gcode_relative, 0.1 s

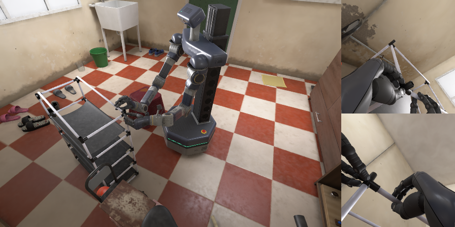R 592 243 731, 84 52 13, -14 -2 99, 7, tips 14 34 124, 23 56 125, 6 57 125, -10 43 56, -22 42 51. L 541 328 724, 69 -73 4, -73 -69 2, 7, tips 15 -36 124, 24 -58 126, 6 -57 125, -10 -40 66, -21 -39 59. Base. Camera 493 1088 1392, -20 -72 -67, -97 26 1

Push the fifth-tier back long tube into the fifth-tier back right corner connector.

T1 G91 G1 X-0.9 Y0.9 Z-0.2 A0.0 B0.0 C0.0 S0.0
T2 G91 G1 X0.0 Y0.0 Z0.0 A0.0 B0.0 C0.0 S7.7
T2 M100 (index) -0.8 0.9 -1.0
